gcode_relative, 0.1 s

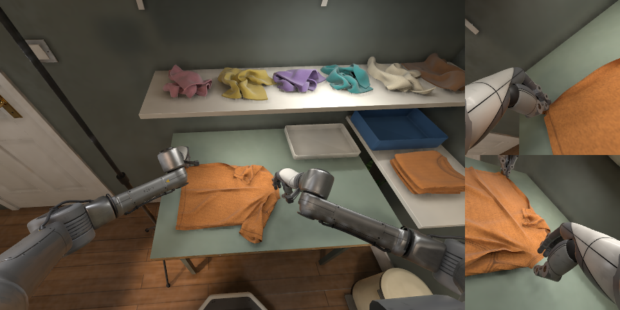R 533 -224 864, 0 -1 -100, 94 35 0, 28, tips 15 29 134, 25 73 135, 7 73 135, -11 73 131. L 718 173 829, 8 1 -100, -100 -2 -9, 0, tips 18 -46 134, 26 -53 135, 6 -52 136, -11 -52 131. Base. Camera 133 -6 1574, 65 -4 -76, -6 -100 0

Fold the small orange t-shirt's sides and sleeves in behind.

T1 G91 G1 X-8.0 Y4.1 Z0.7 A0.3 B-0.2 C3.2 S27.8
